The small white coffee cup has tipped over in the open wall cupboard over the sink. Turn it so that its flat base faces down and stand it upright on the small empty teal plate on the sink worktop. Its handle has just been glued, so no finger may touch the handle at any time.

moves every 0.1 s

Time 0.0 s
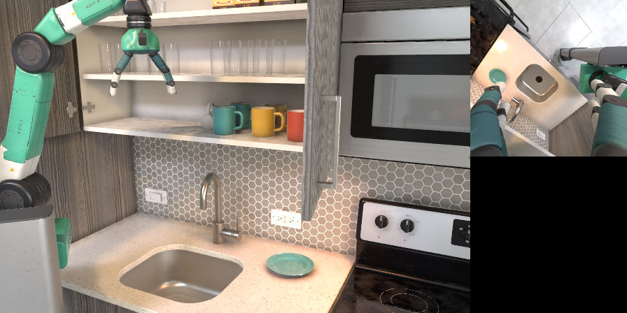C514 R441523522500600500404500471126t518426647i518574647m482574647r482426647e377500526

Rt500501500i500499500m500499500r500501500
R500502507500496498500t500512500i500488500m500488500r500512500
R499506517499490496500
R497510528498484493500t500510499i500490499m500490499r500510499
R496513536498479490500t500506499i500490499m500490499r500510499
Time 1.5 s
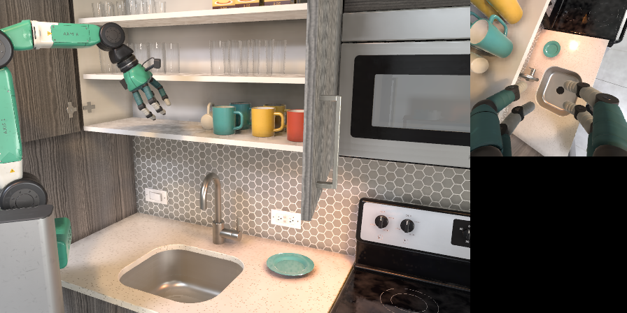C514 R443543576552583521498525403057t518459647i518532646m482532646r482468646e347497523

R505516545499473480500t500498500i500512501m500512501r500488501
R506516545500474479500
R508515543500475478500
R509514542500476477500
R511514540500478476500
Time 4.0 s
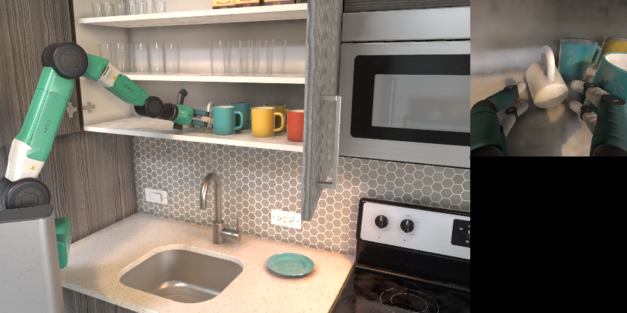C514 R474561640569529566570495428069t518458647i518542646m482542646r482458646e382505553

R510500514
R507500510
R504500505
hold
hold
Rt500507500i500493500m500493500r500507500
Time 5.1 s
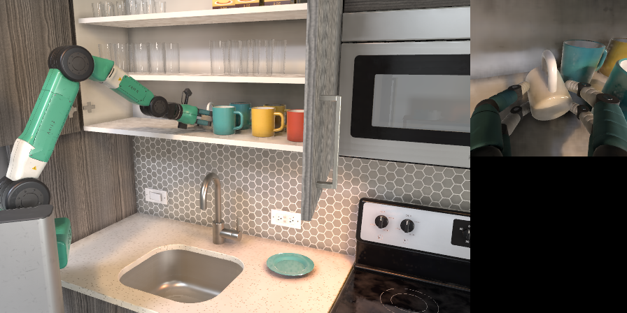C514 R477561644570529566570495428051t519465646i518532646m482535646r482467646e385507556

Rt500522494i500473492
R500498500r500528491
R500496500m500471491
R500493500
R499492500
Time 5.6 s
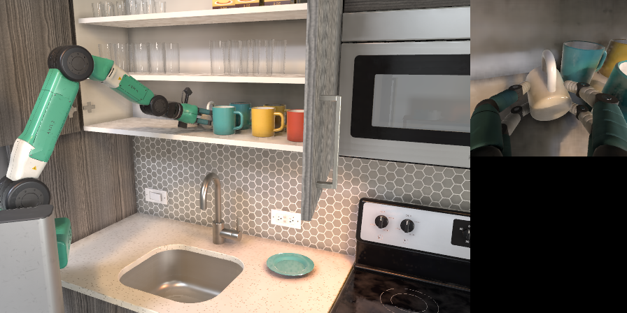C514 R477559644569529566570495428049t519466646i518531645m482534646r482468646e384507556

R499494500
R500497500
hold
hold
R492500491
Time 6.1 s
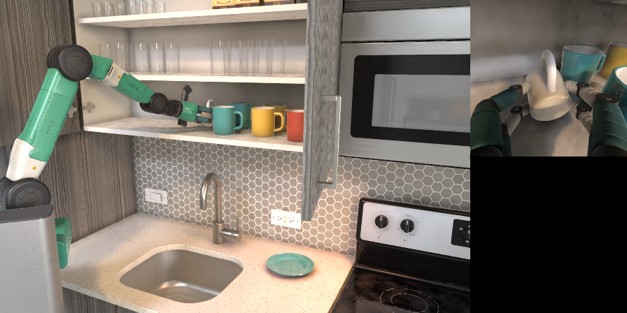C514 R476558644570529566570495428049t519466646i518531645m482534646r482468646e384506556

R484499482500501500500
R477498471
R474498464500502500500
R475500456500503500500
R477500451500504500500
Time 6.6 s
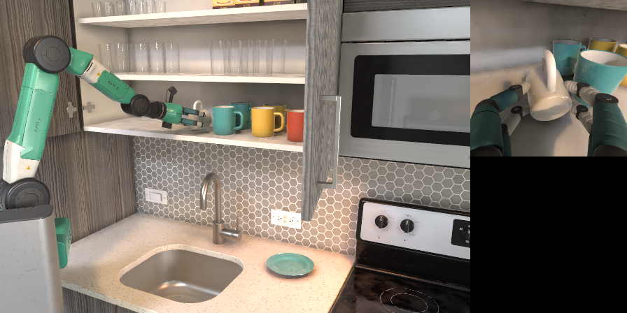C514 R464558626572529563567495426049t519466646i518531645m482534646r482468646e373501545

R481499447499505500500
R485500446499507500500
R491501446500508500500
R496503446500509501500
R501506446501511502500
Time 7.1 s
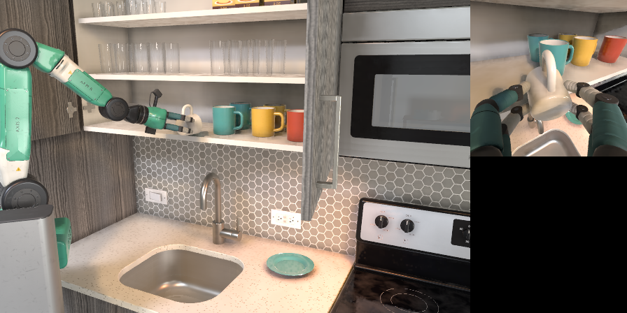C514 R458558598579529554557495418049t519466646i518530645m482534646r482468646e358497530

R506508446502513502500
R512513448504515503500
R518518451505516504500
R523524456506516504500
R526529460506516503500
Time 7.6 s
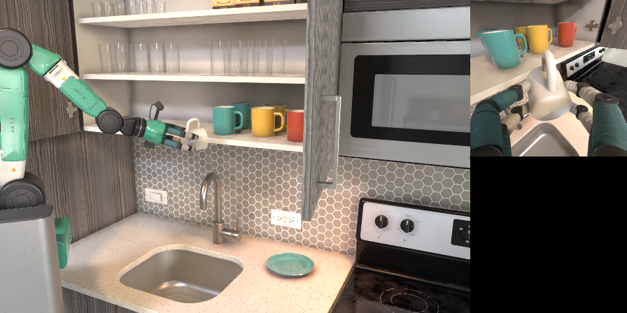C514 R466567572589530534534506406049t519466646i518530645m482534646r482468646e357497528

R528534466505515502500
R528539471504514502500
R527543475503512502500
R525545479503511502500
R522547481503510501500
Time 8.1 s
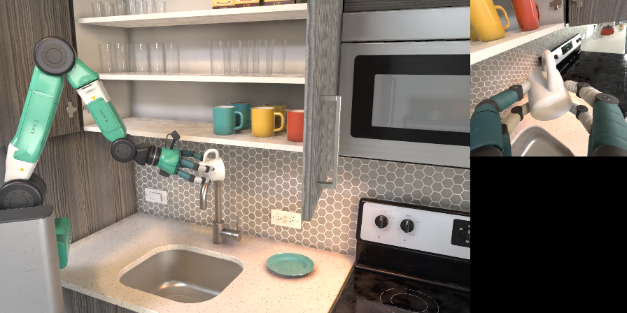C514 R480589558593532517513513402049t519466646i518530645m482534646r482468646e382502536

R520549483502509501500
R518550483501508500500
R516550484501507500500
R514551484500507500500
R512552484500507500500
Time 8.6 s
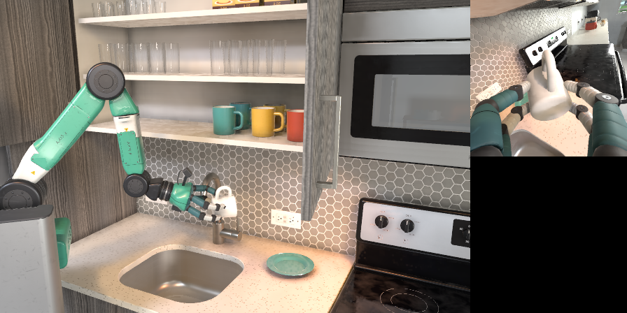C514 R488615549595532504499515401049t519466646i518530645m482534646r482468646e412518542

R510552484500506500500
R509552484500506500500
R507552483500506500500
R505552483500506500500
R504552484500506500500
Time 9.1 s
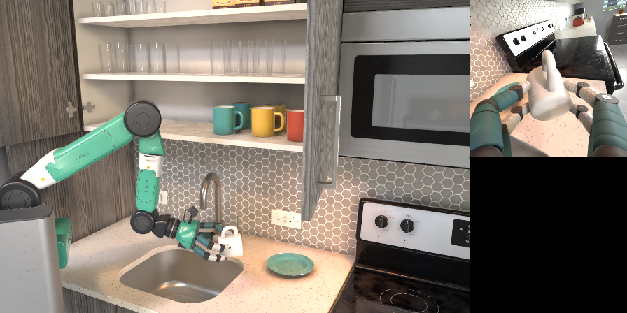C514 R492642540595532494489515402049t519466646i518530645m482534646r482468646e435544544

R503553484500506500500i501475492m501471492r501528491
R502554484499505500500
R502551485499504500500i501475492m501471491r501528491
R501548488i501475492m501471491r501528491
R500541491499501500500i501475492m501471491r501528491
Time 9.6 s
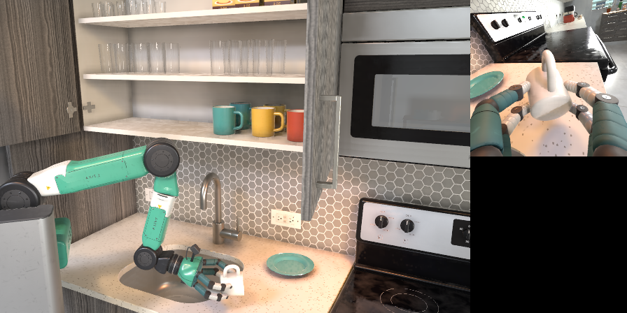C514 R494669533594532487482514403049t519466646i518531645m482534646r482468646e447572543

R499533494499501500500i501475492m501471492r501528491
R499525497i501475492m501471492r501528491
R499517499i501475492m501471491r501528491
R500510499i501475492m501471491r501528491
R500504500i501475492m501471492r501528491
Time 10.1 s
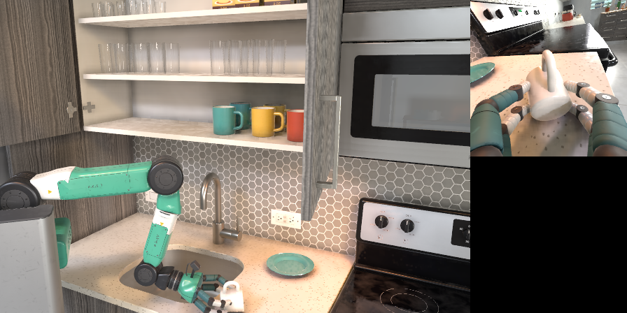C514 R493679531594531486481514403049t519466646i518531645m482534646r482468646e450585542

Ri501475492m501471491r501528491
Ri502475492m502471491r502528491
Ri502475492m502471492r502528491
Rt499515496i501481495m501478495r501521494
R500501500t500505499i500493499m500492499r500508499
R500500500t500499500i500501500m500501500r500499500
Rt500497500i500503500m500503500r500497500
R500500500500500501500t500497500i500503500m500503500r500497500
R501499500499500505500
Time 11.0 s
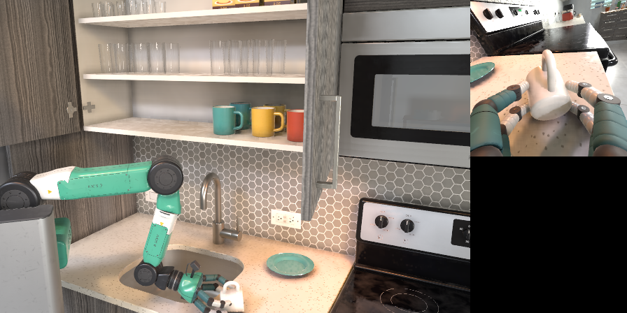C514 R493679531594532486481514403055t519463646i518534646m482537646r482465646e450585542

R501498500498499509500t500497500i500505500m500503500r500496500
R502498500497498513500t500498500i500505500
R502498500497498516500i500505501r500497501
R503498501497497518500t499500501m500501501r500498501
R503498501498497519500t499498501i500503501m500503501r500497501
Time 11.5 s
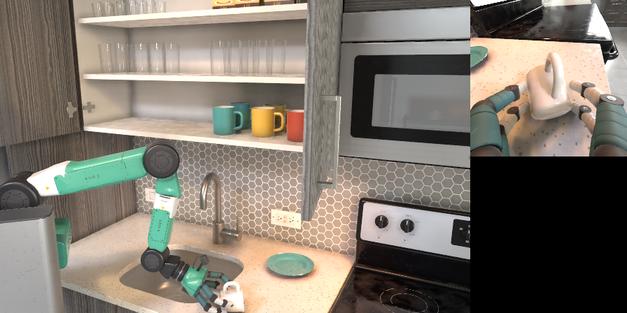C514 R494679531584552487482505402064t519460646i518540646m482540646r482461647e448570540

R503498500498496519500i500502500r500498500
R503497500499495519500
R503498500499495519500
R503498499499494519500
R503498499500493519500
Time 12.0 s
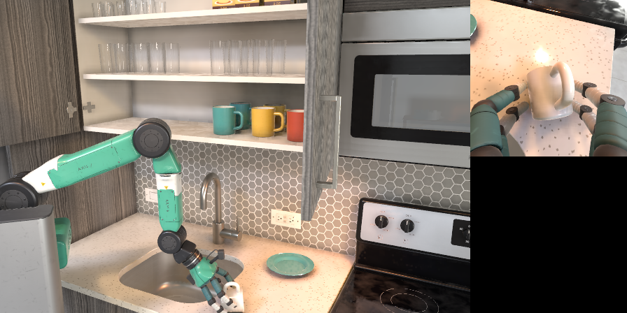C514 R495678531564577492490498400067t518458647i518542646m482542647r482459647e443556535

R503498499500493518500
R503499498500493518500
R503499499501492517500
R503499499503494518500
R503499498504497518500
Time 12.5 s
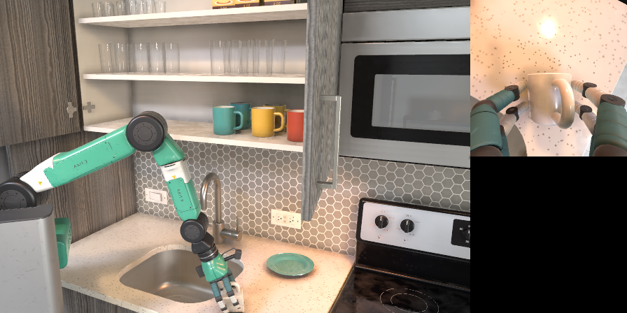C514 R496678531537593500504499400068t518458647i518542646m482542647r482459647e441551530

R504500499504499518500
R504500501505500519500
R503500500505500519500
R504500500506500519500
R503501499505499518500
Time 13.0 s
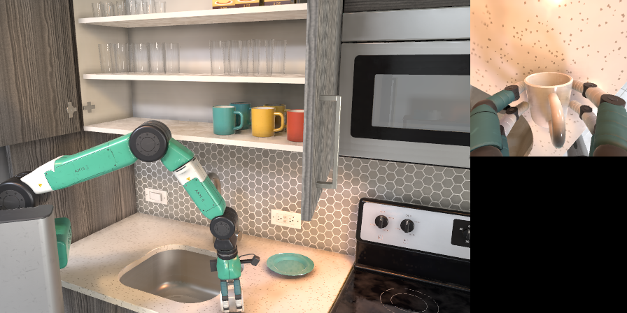C514 R497678531505599509503509400068t518458647i518542646m482542647r482459647e445558526

R503501499505498518500
R503501500505498516500
R503501500504498514500
R502500500503498512500
R501500500503498509500t500505500i500495500m500495500r500505500
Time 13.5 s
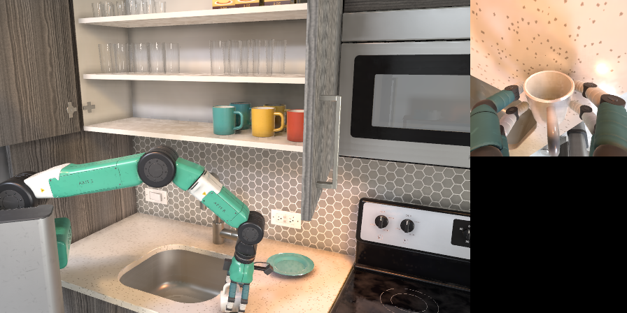C514 R498678531478596516503517402068t518458647i518542646m482542647r482459647e449575523

R501500500502499505500
R500501499501500503500t500505500i500495500m500495500r500505500
R500501500500500501500t500501500i500499500m500499500r500501500
Rt500510498i500487498m500487498r500513498
R500500500t500519496i500473495m500474494r500525494
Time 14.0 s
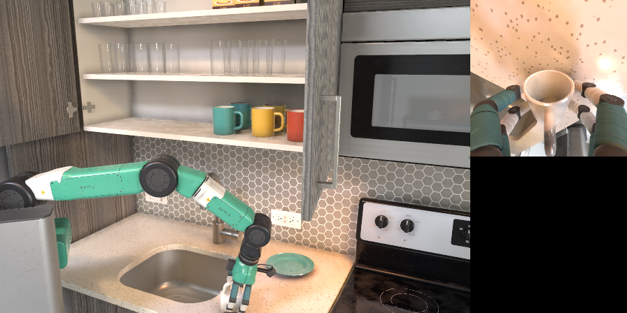C514 R498678531473595518503519402062t518462647i518540646m482537647r482464646e450580523

Rt500526493i500464490m500465489r500534489
R500498500m500466490r500532490
R501490502499500497500t500524494i500466491m500468491r500531491
R502482504498500494500t500522495i500468492m500469491r500529492
R504478507497500489500t500521495i500469493m500470492r500528493
R506479510496500485500i500470493m500471492r500527493
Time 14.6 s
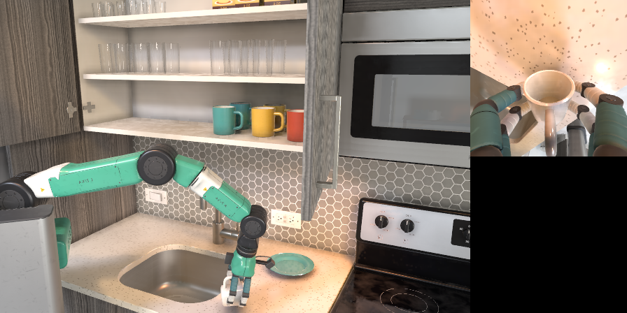C514 R499673532481597515505516401061t518463646i518539646m482536646r482465646e448570524

R508479514495500483500
R510481517496499482500t500520495m500472492
R512484520497498482500
R514486522497497482500
R516488525498497482500
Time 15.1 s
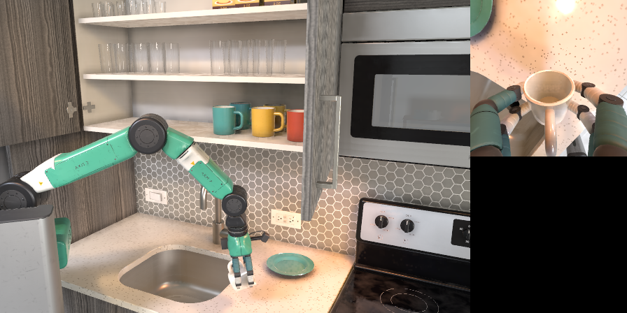C514 R506664541512599508511507401061t518463646i518539646m482536646r482465646e441552532

R518489526499497481500
R519491528499497481500
R519493529500496481500
R520494530501496482500
R521496530502497482500
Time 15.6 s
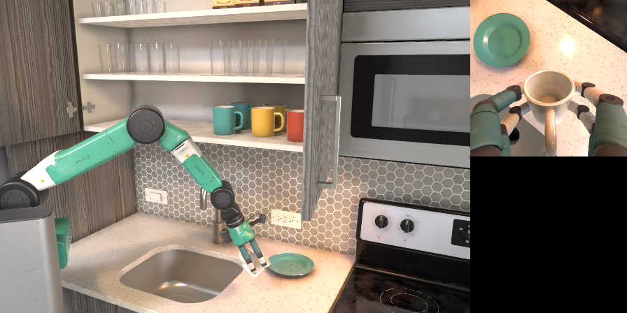C514 R517659556544590509519501402061t518463646i518539646m482536646r482465646e438548541

R522498530502497482500
R522500531502496481500
R522501531503496481500
R522503531504496481500
R521505529505496482500
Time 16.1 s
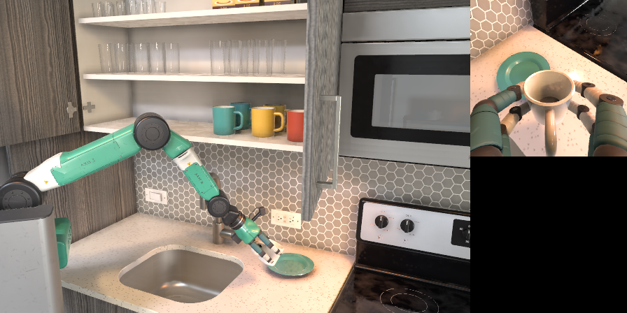C514 R529659572570570516525498403061t518463646i518539646m482536646r482465646e440556549

R520506528505497482500
R520508528506497482500
R519510526506497482500
R519513525506497483500
R518516523506497485500
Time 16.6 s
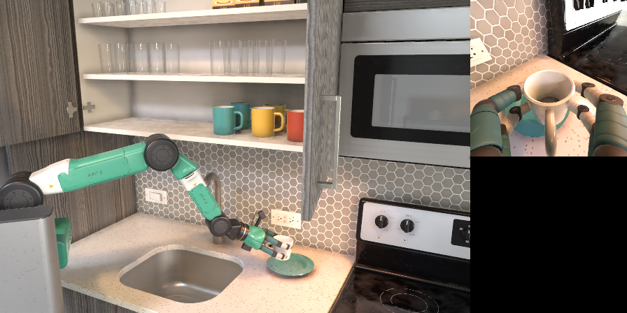C514 R540662586586543526529499404061t518463646i518539646m482536646r482465646e445574556

R517521523504497490500
R516525522502497496500
R512525516
R507523507
R503517502
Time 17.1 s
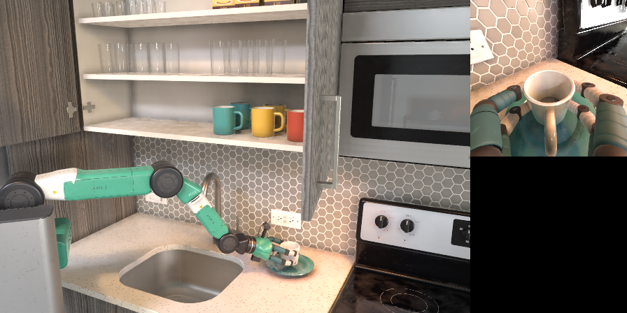C514 R548674595589534531533500406061t518463646i518539646m482536646r482465646e446594560

R501510501
R500504500
hold
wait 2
R500501500500500500500t500511499i500484498m500485498r500514498
R500500500t500501500i500500501m500500501r500501500
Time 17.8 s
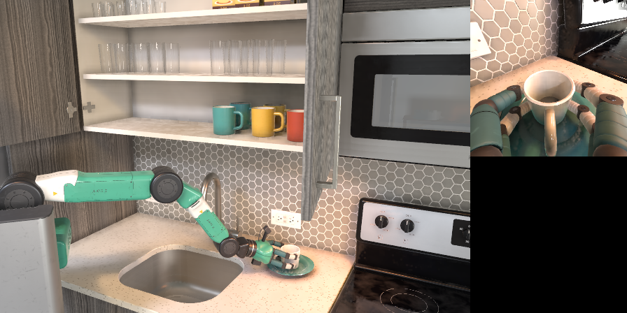C514 R548676596589534531533500406061t518462647i518539646m482537647r482465646e446597560

Rt500498500i500502500m500502500r500498500
Rt500496500i500504500m500504500r500496500
Rt500492500i500507500m500508500r500490500
R499499500t500498500i500502500m500503500r500495500
R495497498t500489500i500512500m500512500r500486500
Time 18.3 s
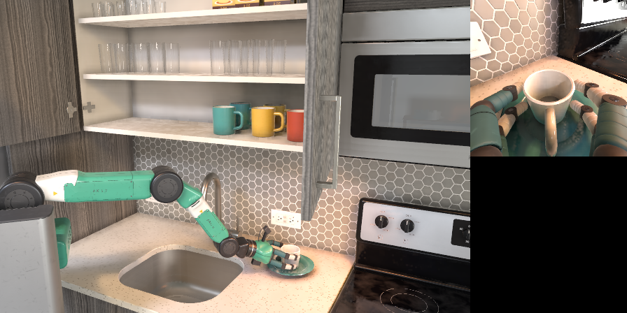C514 R547676595589534531533500406074t518456647i518545647m482544647r482457646e446597560

R490495496t500487500i500513500m500515500r500485500
R481491493
R474486491t500494500
R466481488m500502499
R462478486
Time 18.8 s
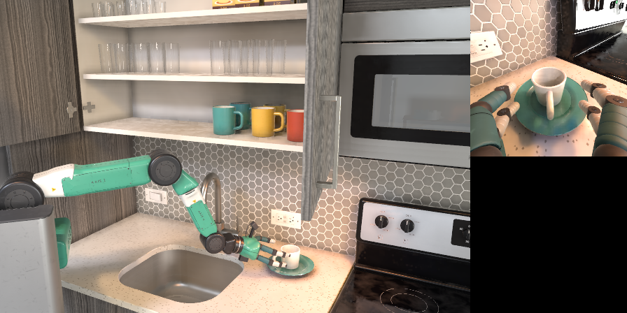C514 R535669591589534531533500406100t518442647i518558647m482558647r482442647e445584559

R464477487
R469479489
R476483491
R482487493
R490492496
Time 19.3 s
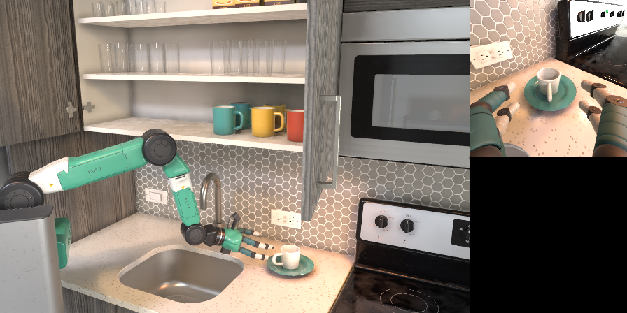C514 R521660586589534531533500406100t518442647i518558647m482558646r482442646e442568558

hold
hold
hold
hold
hold
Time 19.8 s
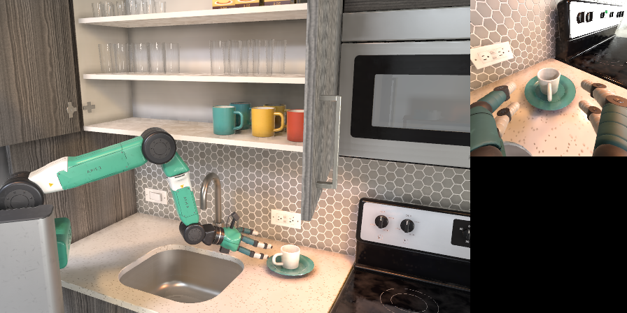C514 R521660586589534531533500406100t518442647i518558647m482558646r482442646e442567558

hold
hold
hold
hold
hold
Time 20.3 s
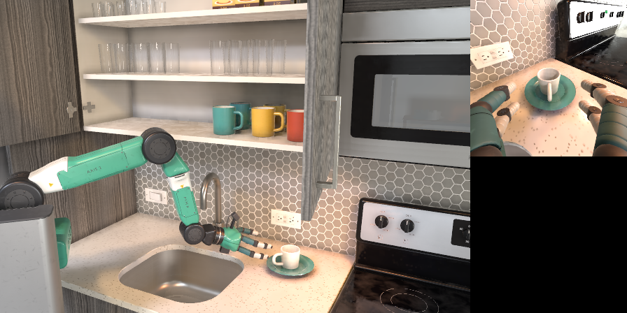C514 R521660586589534531533500406100t518442647i518558647m482558646r482442646e442567558

done
